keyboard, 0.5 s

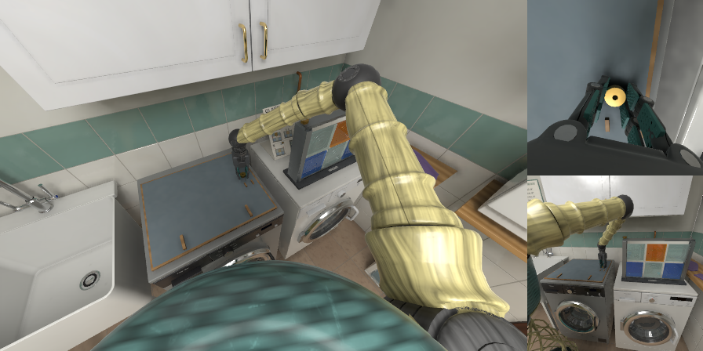R -114 706 644, 0 100 0, 98 0 21, 29. Base. Head -8 48. Camera 1589, 0 75 67, 100 0 0

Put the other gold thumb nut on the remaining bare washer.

> d2 r21 q1 x9
